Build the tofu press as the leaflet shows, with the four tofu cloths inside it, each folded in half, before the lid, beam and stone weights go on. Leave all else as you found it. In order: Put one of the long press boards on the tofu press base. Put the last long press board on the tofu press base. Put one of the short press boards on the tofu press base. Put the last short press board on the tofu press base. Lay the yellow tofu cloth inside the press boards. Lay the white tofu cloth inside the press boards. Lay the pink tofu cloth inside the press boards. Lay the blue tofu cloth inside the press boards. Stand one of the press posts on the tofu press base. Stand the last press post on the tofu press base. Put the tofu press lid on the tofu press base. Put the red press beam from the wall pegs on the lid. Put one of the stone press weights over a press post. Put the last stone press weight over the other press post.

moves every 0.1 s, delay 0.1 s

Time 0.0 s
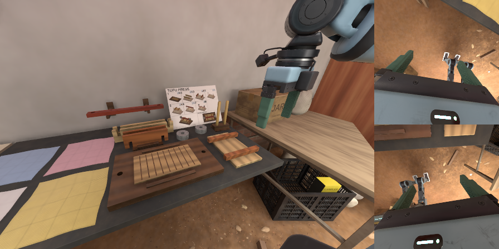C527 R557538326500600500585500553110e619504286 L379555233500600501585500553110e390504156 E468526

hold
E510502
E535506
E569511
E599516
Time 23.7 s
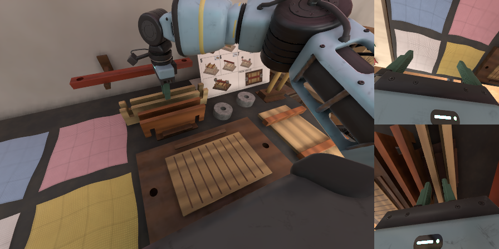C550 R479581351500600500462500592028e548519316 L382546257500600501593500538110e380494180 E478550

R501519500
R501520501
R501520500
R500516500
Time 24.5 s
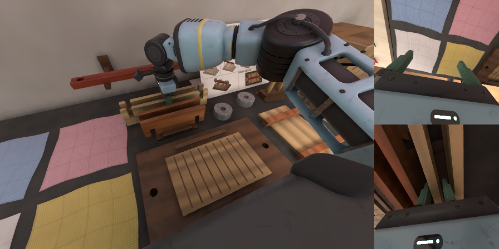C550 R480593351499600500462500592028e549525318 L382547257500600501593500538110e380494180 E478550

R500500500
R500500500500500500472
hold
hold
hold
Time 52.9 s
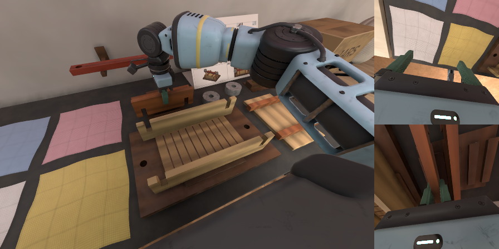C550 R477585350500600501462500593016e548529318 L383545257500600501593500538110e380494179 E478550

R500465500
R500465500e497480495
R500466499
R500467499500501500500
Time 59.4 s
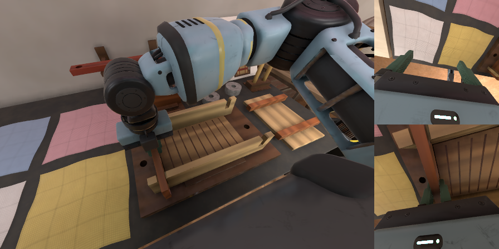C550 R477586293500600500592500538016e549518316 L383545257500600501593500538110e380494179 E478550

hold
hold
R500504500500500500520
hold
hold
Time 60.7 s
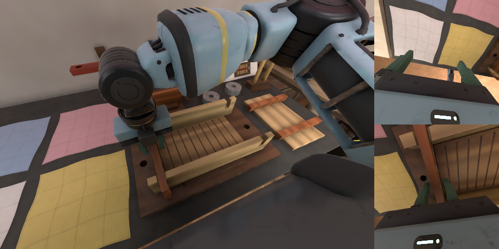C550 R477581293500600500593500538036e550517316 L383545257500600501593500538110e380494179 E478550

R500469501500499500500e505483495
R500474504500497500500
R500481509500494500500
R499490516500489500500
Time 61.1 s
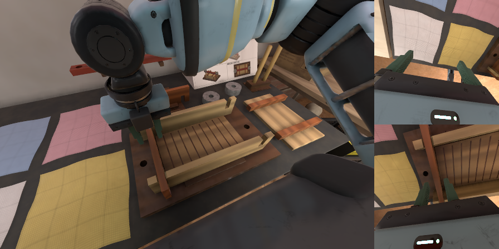C550 R477569294500600500591500541036e551510314 L383545257500600501593500538110e380494179 E478550

R499496523500485500500
R499500526500483500500
R499500527500482499500
R499500527501482499500
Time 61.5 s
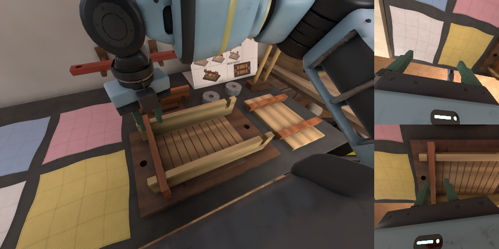C550 R476567304499600500580500561036e553513315 L383545257500600501593500538110e380494179 E478550

R499500526501482500500e502505502
R499500526500482500500e500503501
R499500527500482500500
R498501527500482500500
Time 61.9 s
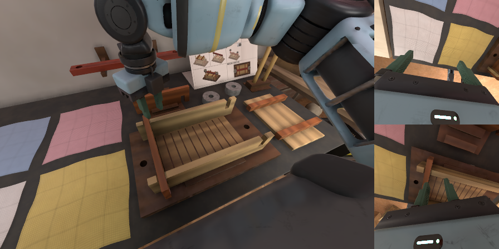C550 R476567316500600500560500580036e553515316 L383545257500600501593500538110e380494179 E478550

R498500527501482500497
R498500526501482500497
R499500527500482500500
R499500527500482500500
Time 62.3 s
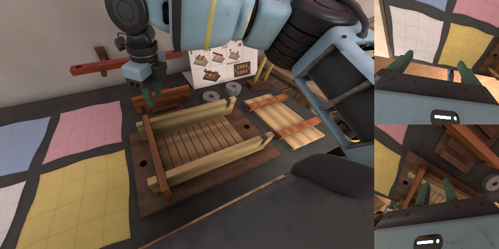C550 R475567328500600500536500593033e552518317 L383545257500600501593500538110e380494179 E478550

R499500527501482500500
R499500526501482500500
R498500526500482500500e490501498
R498499527500482500500
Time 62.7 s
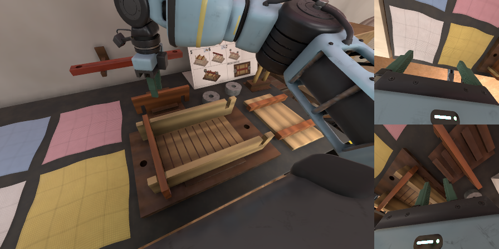C550 R474567339500600500510500600033e548521317 L383545257500600501593500538110e380494179 E478550

R498499527501482500500
R499501527501482500500
R499501526501482500500
R499501525501484500500
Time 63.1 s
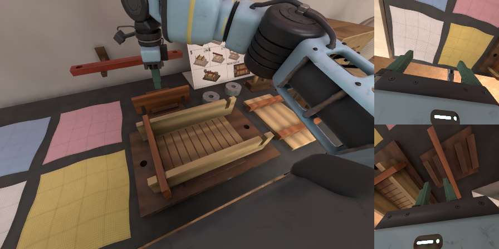C550 R474567351499600500482500598033e542522315 L382545257500600501593500538110e380494179 E478550

R499502522501486500500
R499507515500489500500
R499514509500493499500
R500520505
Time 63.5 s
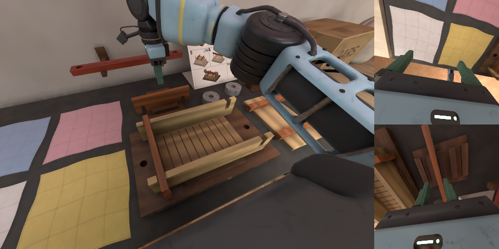C550 R473569359500600500464500593033e535525313 L383545257500600501593500538110e380494179 E478550

R499523502501499500500
R500520501
R500514500
R500507500
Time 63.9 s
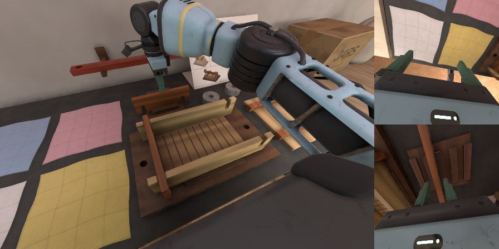C550 R473578360500600500462500593033e535529314 L382545257500600501593500538110e380494179 E478550

hold
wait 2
R500504500
R500509500
R500515501e501504501
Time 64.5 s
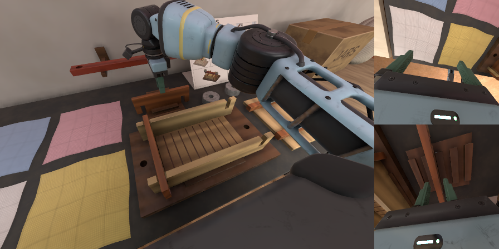C550 R473580360500600501462499593033e535531315 L382545257500600501593500538110e380494179 E478550

R500517501
R500517500
R500517500
R500515500
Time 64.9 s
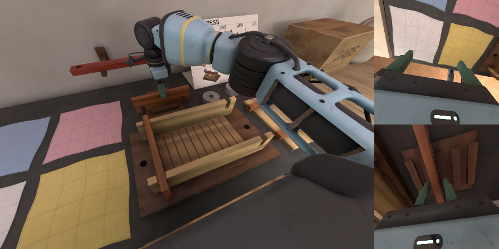C550 R473587360500600500462500593033e536533315 L383545257500600501593500538110e380494179 E478550

R500511500
R500506500
hold
hold
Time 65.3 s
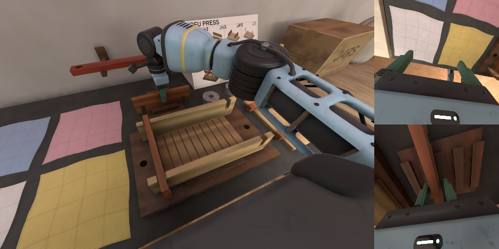C550 R473592360500600500463500593033e536536315 L383545257500600501593500538110e380494179 E478550

R500500500500500500467
hold
hold
hold
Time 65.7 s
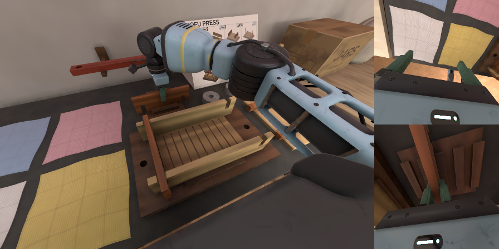C550 R473592360500600500462500593016e536536315 L383545257500600501593500538110e380494179 E478550

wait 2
R500494500
R500487500
R500477500
R499471500
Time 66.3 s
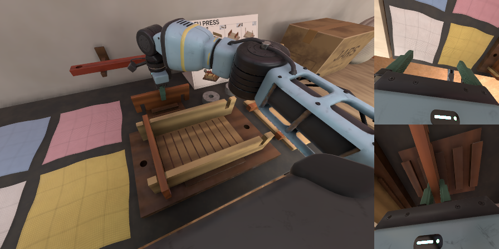C550 R473589360500600500462500593016e536535315 L383545257500600501593500538110e380494179 E478550

R500467500
R500466499
R500465499
R500466499e493480493 Le500501500
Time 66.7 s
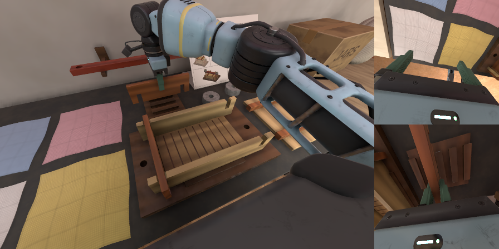C550 R473576360500600501463499593016e535529314 L383545257500600501593500538110e380494179 E478550

R501467499
R503469499500502500500
R509478495500506500500
R516487492500510500500
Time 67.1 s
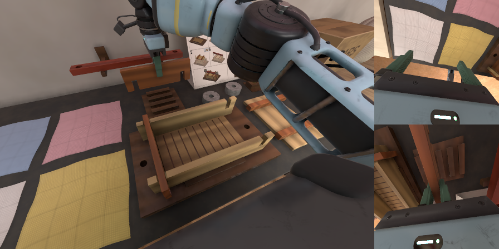C550 R474561360500600500464499593016e532521311 L383545257500600501593500538110e380494179 E478550

R524495489500514500500
R528499485499516501500
R530500483499518501500e546497509
R530500483499519500500e542497505
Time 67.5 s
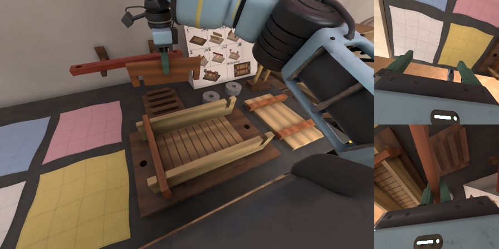C550 R483558355500600501482499598016e548519316 L383545257500600501593500538110e380494179 E478550

R530500483499518500500e539498503
R530501484499518500500e537499501
R530501484500519500500e535497499
R529500484500519500500
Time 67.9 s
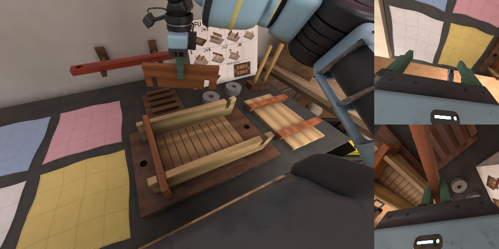C550 R496558348500600501510499600016e566518317 L383545257500600501593500538110e380494179 E478550

R529500484499518500500
R530501484499518500500
R530500484499518500500
R530500484499518500500
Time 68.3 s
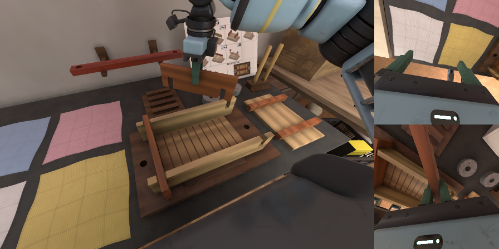C550 R509559341500600501537499593016e581518316 L383545257500600501593500538110e380494179 E478550

R530500484500518500500
R530500484500518500500
R530500484499518500500e530498487
R529500484499518500500e529499486
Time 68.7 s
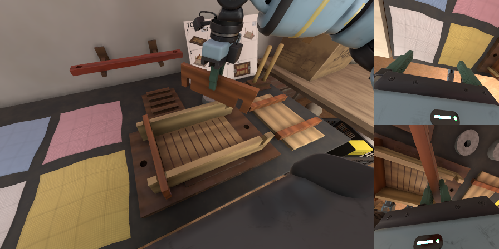C550 R522559334500600501561499579016e595519312 L383545257500600501593500538110e380494179 E478550

R529500484500518500500
R529500484500518500500
R528500484499518500500
R527500485499516500500
